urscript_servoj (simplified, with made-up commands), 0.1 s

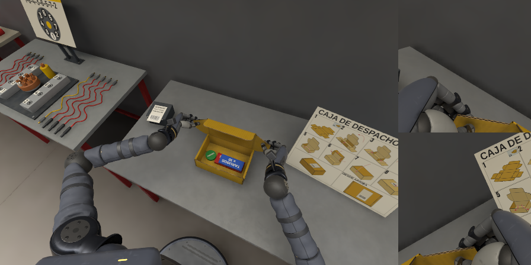R joints 39 34 -38 112 14 -63 111, 645 -123 990, 54 67 -50, 78 -63 1, 0, tips 14 41 123, 20 53 125, 4 59 125, -13 67 122, -28 53 109. L joints 58 55 -65 114 17 -53 134, 638 184 988, 57 -65 -51, -76 -65 -1, 1, tips 15 -41 123, 20 -53 125, 4 -59 125, -13 -67 122, -27 -54 109. Torso joints 655. Base. Camera 191 -113 1702, 47 31 -83, 44 -89 -8
right: servoj([0.6788, 0.5987, -0.6704, 1.9512, 0.2379, -1.0970, 1.9311])
right: rq_move(254)
right: set_thumb([0.014, 0.041, 0.123])
right: set_index([0.020, 0.053, 0.125])
right: set_middle([0.004, 0.059, 0.125])
right: set_ring([-0.013, 0.067, 0.122])
right: set_little([-0.028, 0.053, 0.109])
left: servoj([1.0112, 0.9676, -1.1411, 1.9845, 0.3043, -0.9229, 2.3358])
left: rq_move(254)
left: set_thumb([0.015, -0.041, 0.123])
left: set_index([0.020, -0.053, 0.125])
left: set_middle([0.004, -0.059, 0.125])
left: set_ring([-0.013, -0.067, 0.122])
left: set_little([-0.027, -0.054, 0.109])
set_torso([0.655])
set_base([0.000, 0.000, 0.0000])

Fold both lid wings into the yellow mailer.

right: servoj([0.6247, 0.5192, -0.6751, 2.0160, 0.0355, -1.2257, 2.0461])
right: rq_move(255)
right: set_thumb([0.017, 0.054, 0.118])
right: set_index([0.020, 0.043, 0.121])
right: set_middle([0.004, 0.056, 0.123])
right: set_ring([-0.013, 0.064, 0.121])
left: servoj([0.9558, 0.9101, -1.1164, 2.0586, 0.1640, -1.1180, 2.4702])
left: rq_move(255)
left: set_thumb([0.017, -0.055, 0.118])
left: set_index([0.020, -0.046, 0.122])
left: set_middle([0.004, -0.054, 0.123])
left: set_ring([-0.013, -0.064, 0.121])
set_base([0.000, 0.000, 0.0003])
